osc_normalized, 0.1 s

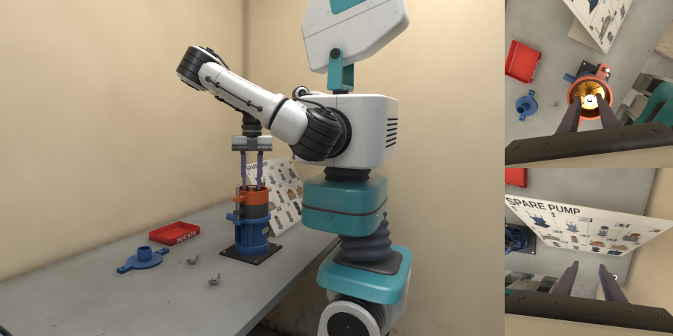R 352 -385 289, 0 0 -100, 0 -100 0, 50. L 353 -5 229, 0 0 -100, -84 -55 0, 37. Base. Camera -190 880 457, 51 -84 -16, -85 -52 1

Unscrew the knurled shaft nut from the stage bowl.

[0.000, 0.000, 0.000, 0.000, 0.000, 0.000, 0.22, 0.000, 0.000, 0.000, 0.001, 0.000, -0.333, 0.43, 0.000, 0.000, 0.000]
